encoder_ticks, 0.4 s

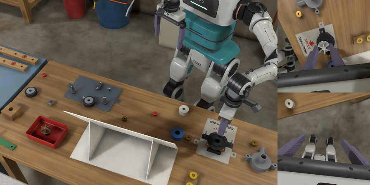R joints 113 12 -86 96 -67 96 -94, 374 6 1093, 0 0 -100, 0 -100 0, 128. L joints 85 52 -68 62 79 -105 -68, 544 455 993, -1 0 -100, 97 25 -1, 38. Torso joints 365. Base. Camera 1295 718 2002, -48 -47 -74, -70 71 1
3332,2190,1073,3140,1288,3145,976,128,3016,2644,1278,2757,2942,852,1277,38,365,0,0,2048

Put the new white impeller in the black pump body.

3332,2190,1073,3139,1288,3145,976,128,2990,2649,1278,2766,2938,880,1279,28,365,0,0,2048
